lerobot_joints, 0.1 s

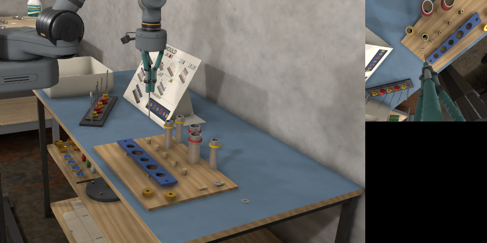R joints 57 -67 26 120 -10 39 3, 457 -75 216, 0 0 -100, -4 -100 0, 2. Torso joints 868. Base. Camera -214 -1425 693, 48 80 -37, 87 -50 5
{"j1.pos": 56.7, "j2.pos": -67.1, "j3.pos": 26.4, "j4.pos": 120.2, "j5.pos": -10.2, "j6.pos": 39.0, "j7.pos": 2.8, "grip.pos": 2, "t1.pos": 867.7, "forward.pos": 0.0, "left.pos": 0.0, "turn_left.pos": 0.0}

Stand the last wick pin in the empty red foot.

{"j1.pos": 50.8, "j2.pos": -69.4, "j3.pos": 24.4, "j4.pos": 119.5, "j5.pos": -10.4, "j6.pos": 42.2, "j7.pos": 9.4, "grip.pos": 0, "t1.pos": 867.7, "forward.pos": 0.0, "left.pos": 0.0, "turn_left.pos": 0.0}
